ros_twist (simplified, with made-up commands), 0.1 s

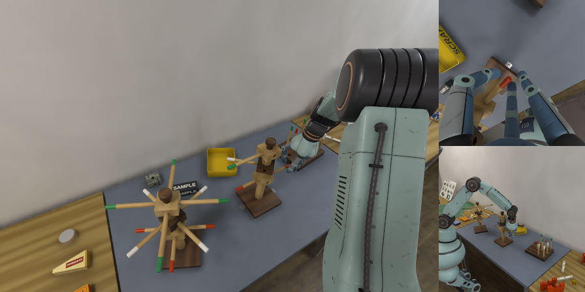R 383 -328 142, 11 16 -98, -98 -12 -13, 29, tips 0 -31 146, 14 13 156, -15 8 156. Base. Head -29 42. Camera 46 170 730, 65 -35 -67, -48 -88 0

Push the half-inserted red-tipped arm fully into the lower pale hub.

twist: {linear: {x: -0.001, y: -0.022, z: -0.004}, angular: {x: 0.00, y: 0.00, z: 0.00}}
gripper: {position: 0.029}
thumb: {thumb_x: 0.000, thumb_y: 0.000, thumb_z: 0.000}
index: {index_x: 0.000, index_y: 0.000, index_z: 0.000}
middle: {middle_x: 0.000, middle_y: 0.000, middle_z: 0.000}
cmd_vel: {linear: {x: 0.000, y: 0.000}, angular: {z: 0.00}}
head: {pan: 0.00, tilt: 0.00}
